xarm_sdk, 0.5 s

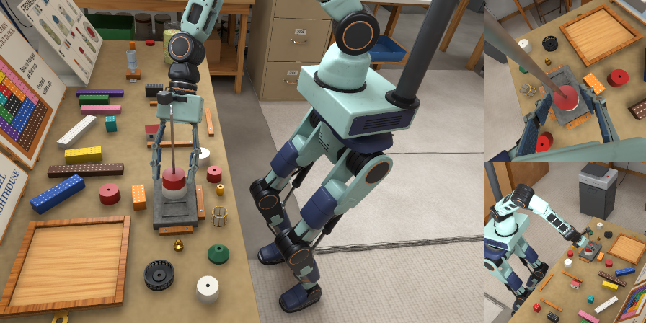R 533 135 83, 24 50 -84, 91 -42 1, 67. Camera 643 755 644, -32 -70 -64, -94 34 9
arm.set_servo_cartesian([532.6, 134.7, 82.8, 179.3, -33.3, 65.8])
arm.set_gripper_position(415)

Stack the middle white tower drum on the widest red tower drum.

arm.set_servo_cartesian([511.6, 100.0, 107.3, 179.3, -33.3, 68.2])
